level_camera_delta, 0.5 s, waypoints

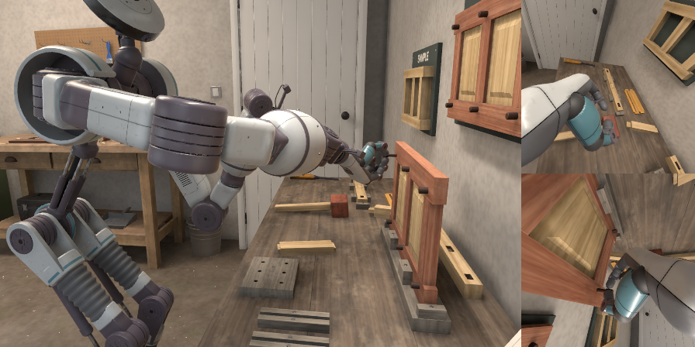R 355 203 1091, 83 -26 49, 10 94 33, 0, tips 25 42 134, 28 69 136, 9 56 79. L 180 208 1337, 69 68 -26, -19 -18 -97, 12, tips 24 -35 133, 26 -81 136, 9 -54 93. Base. Camera 466, -1 22 98, 100 2 0

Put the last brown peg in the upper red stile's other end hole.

R514498498500500504500t502512495i502489494m500500500 L500499500500500500499t501500500i499499500m500500499 B500500500
